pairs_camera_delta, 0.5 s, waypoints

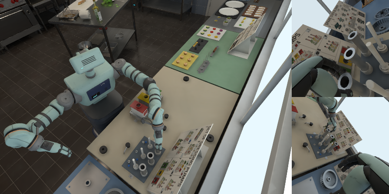R -392 262 750, 6 63 77, 97 13 -18, 64, tips 13 1 105, 20 77 105, 5 77 105. L 69 275 925, 6 63 77, -16 -76 63, 31, tips 13 -17 104, 20 -61 105, 6 -60 105. Base. Camera 1019, -7 -64 -77

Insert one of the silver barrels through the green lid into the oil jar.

R: position x=+0 y=+0 z=+0 grip=+1 thumb thumb_x=+0 thumb_y=-1 thumb_z=+0 index index_x=+0 index_y=+0 index_z=+0 middle middle_x=+0 middle_y=+0 middle_z=+0 | L: position x=-6 y=-75 z=-53 rotation rx=+0.0 ry=+0.5 rz=+0.2 grip=-15 thumb thumb_x=+1 thumb_y=-12 thumb_z=-2 index index_x=-1 index_y=+8 index_z=-1 middle middle_x=+0 middle_y=+7 middle_z=-1 | base forward=+0 left=+0 turn_left=+0.0
